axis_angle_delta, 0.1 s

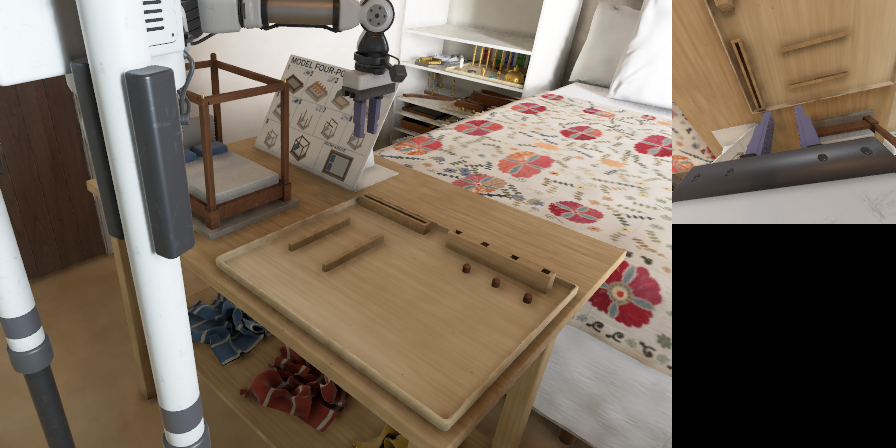R 735 -89 236, 0 1 -100, -97 26 0, 30. Base. Camera -175 -510 571, 77 40 -49, 49 -87 5

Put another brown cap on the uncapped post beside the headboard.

position: -0.9 -5.4 -3.5; rotation: -0.90 -0.35 -0.27 0.3
